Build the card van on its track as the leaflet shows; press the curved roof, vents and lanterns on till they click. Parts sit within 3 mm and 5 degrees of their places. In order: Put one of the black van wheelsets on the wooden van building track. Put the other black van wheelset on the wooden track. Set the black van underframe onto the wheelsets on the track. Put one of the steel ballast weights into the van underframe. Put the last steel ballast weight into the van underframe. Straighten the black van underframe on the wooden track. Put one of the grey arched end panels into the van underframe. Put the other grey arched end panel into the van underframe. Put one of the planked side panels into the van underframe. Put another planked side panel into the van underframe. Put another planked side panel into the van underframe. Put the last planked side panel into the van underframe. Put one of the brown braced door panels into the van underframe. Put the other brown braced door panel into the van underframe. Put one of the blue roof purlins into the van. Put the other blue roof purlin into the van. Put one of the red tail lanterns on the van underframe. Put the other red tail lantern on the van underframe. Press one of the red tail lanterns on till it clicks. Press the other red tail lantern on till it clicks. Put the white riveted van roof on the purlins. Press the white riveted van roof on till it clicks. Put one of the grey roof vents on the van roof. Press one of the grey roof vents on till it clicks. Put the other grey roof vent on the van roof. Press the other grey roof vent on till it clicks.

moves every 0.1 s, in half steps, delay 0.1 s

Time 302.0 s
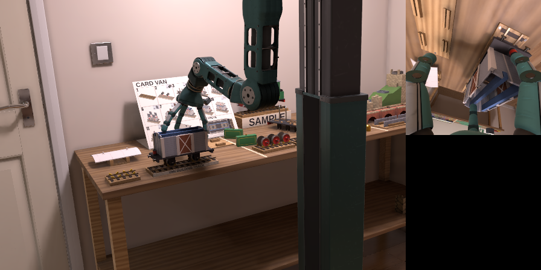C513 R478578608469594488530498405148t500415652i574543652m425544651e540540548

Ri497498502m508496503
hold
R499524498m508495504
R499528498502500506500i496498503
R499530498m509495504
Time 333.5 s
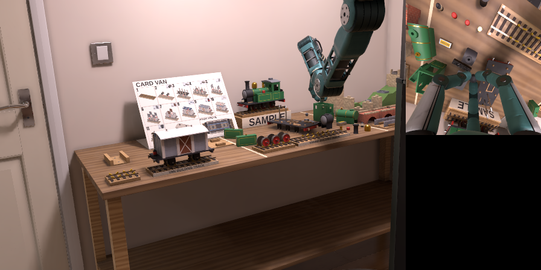C513 R617571701500600500410500457011t500486652i511506652m487507651e609548639

R365474495499466503500
R366476485499464503500
R367478472501464502500
R368480460500464500500
R370480451498464501500
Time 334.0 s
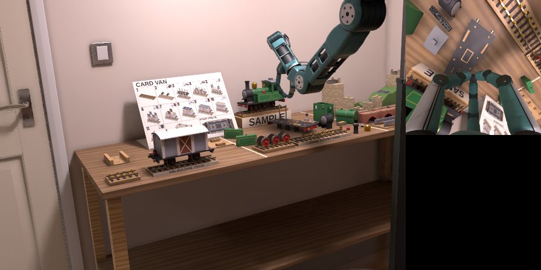C513 R582565697500600500428500431011t500486652i511506652m487507651e591544636

R372480450499466503500
R372482450501466502500
R374484447500466500500
R380488433500464500500
R389492421498464501500
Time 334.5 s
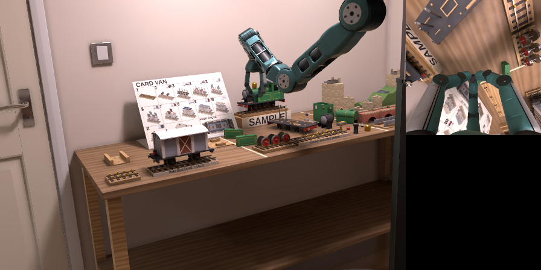C513 R548560684501600500454500411011t500486652i511506652m487507651e574541627

R396494409499466503500
R400494405499466503500
R402496404500466500500
R402498404500466500500
R406500399498466501500
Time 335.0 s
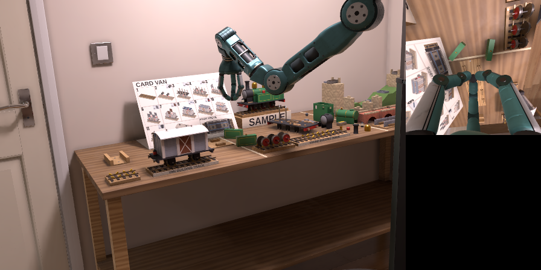C513 R521559660501600500484500401011t500486652i511506652m487507651e562540613

R414500393498466501500
R426502386501466502500
R438504378501466502500
R445506374498466501500
R445508371498466501500
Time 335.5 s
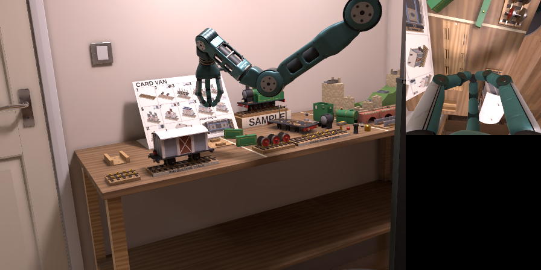C513 R501559630500600500515500401011t500486652i511506652m487507651e555540595

R445508371500466500500
R448510376500468500500
R461516404498474501500i491494495m509494495
R474524436498482501500i491494495m509494495
R486518471i491494495m508494495
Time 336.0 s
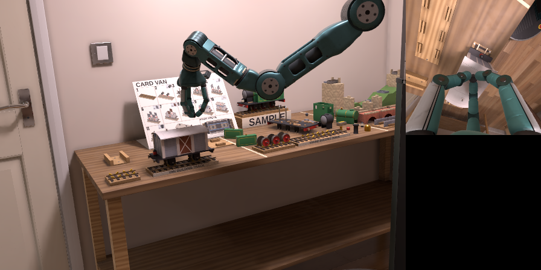C513 R488563600501600500541500409011t500486652i511506652m487507651e552539581

Ri491494495m508493495
Ri491494495m508493495
R501500502i491494495m508493495
Ri491494495m508493495
Ri491494495m508493495
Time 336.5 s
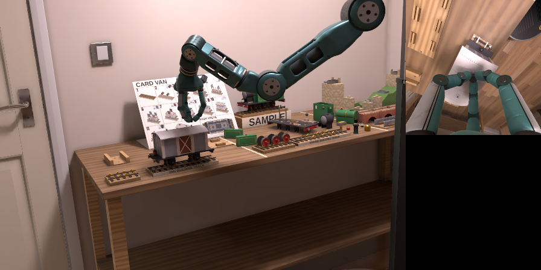C513 R487564598500600500543500410011t500486652i511506652m488507651e552539580

R500504500i491494495m508493495
R503510501i491494495m508493495
R503512501i491494495m508493495
R500510500i491494495m508493495
R500508500i491494495m508493495
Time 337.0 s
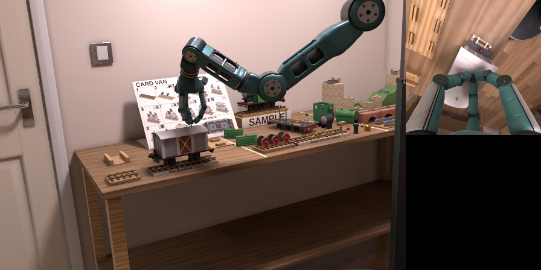C513 R487567598500600500543500410011t500486652i511506652m488507651e553540580

R500506500i491494495m508493495
R500504500i491494495m508493495
Ri491494495m508493495
Ri491494495m508493495
Ri491494495m508493495
Ri491494495m508493495
Rt500504499i496497498m504497498
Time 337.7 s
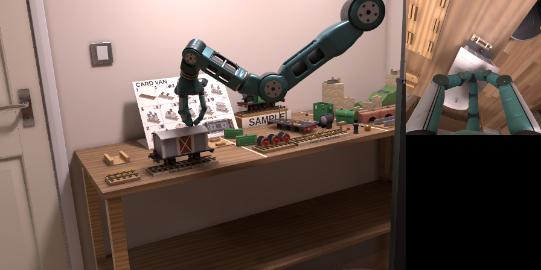C513 R487568598500600500543500410011t500486652i511506652m488507651e553541580

Rt500499500i499500500m501500500
Ri501500500m499500500
Rt500498500i501501500m499501500
Rt500498499i502501499m498501499
Rt500498500
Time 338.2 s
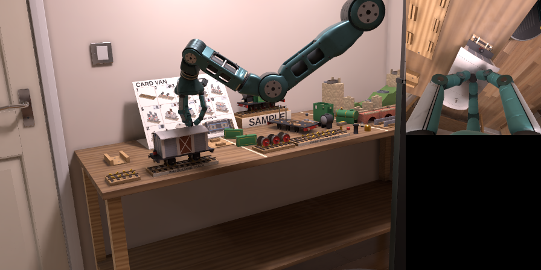C513 R487568598500600500543500410015t500484652i513508652m486508652e553541580

Ri502501500m498501500
Rt500498501i503502501
Rm499501501
Rt500498500
hold
Rt500499500
Rm499500500
R500490500t500504500i496498500m503498500
R499474498
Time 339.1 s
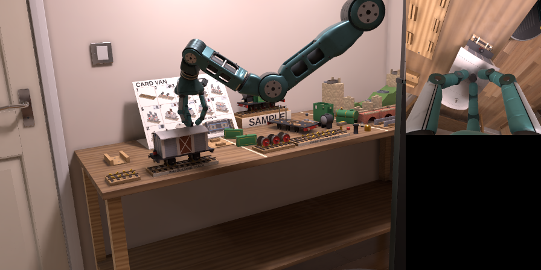C513 R487567598500600500543500410022t500480652i516509652m483510652e553540580

R497470499t500505500i496497500
Rt500504500i495497500m504498500
Rt500504500m504498500
Rt500504500i495497500
Rt500504500i495497500m504498500
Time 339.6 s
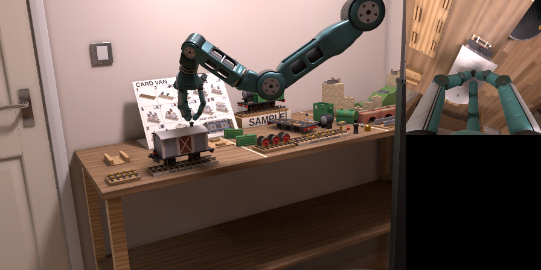C513 R487563598500600500543500410008t500488652i510506653m489507652e552538580

Rt500504500i495497500m504498500
Rt500504500m504498500
Rt500505500i497498499m504498500
Rm505497500
Rt500504498i493496496m505497497
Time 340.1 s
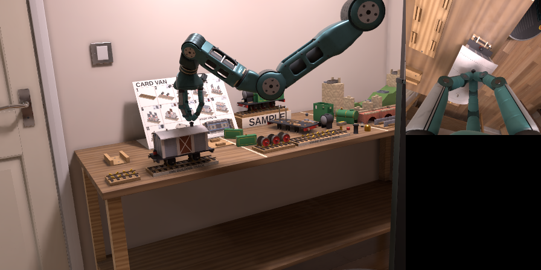C513 R487563598500600500543500410000t500492653i507504654m492505653e552538580

Rt500505497m506496496
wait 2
R500504500
R500506500
R500508500
R500510500
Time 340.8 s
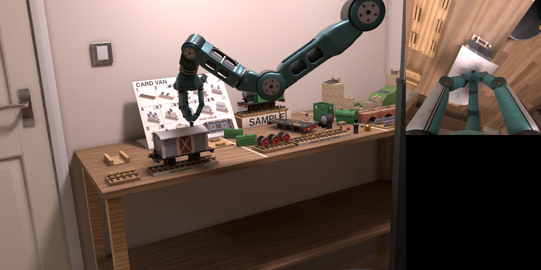C513 R487564598500600500543500410000t500492653i506504653m493504653e552539580

R500510500
R500510500i492495496
Rt500507496i489493494m509495495
R500510500t500507497
hold
